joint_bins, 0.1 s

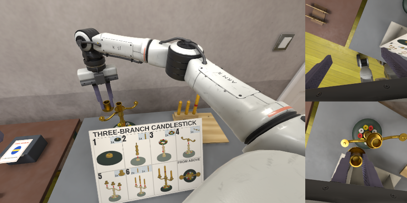R joints 99 18 -92 53 -83 96 -132, 600 -163 257, -1 0 -100, -23 -97 0, 29. L joints 126 33 -105 87 -60 97 -128, 470 170 384, 0 0 -100, 0 -100 0, 128. Torso joints 375. Base. Head -38 37. Camera 139 -54 599, 63 -49 -60, -61 -79 0

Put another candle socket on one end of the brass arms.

126 119 128 116 126 126 99 0 128 128 128 128 128 128 128 255 128 128 128 128 128 128
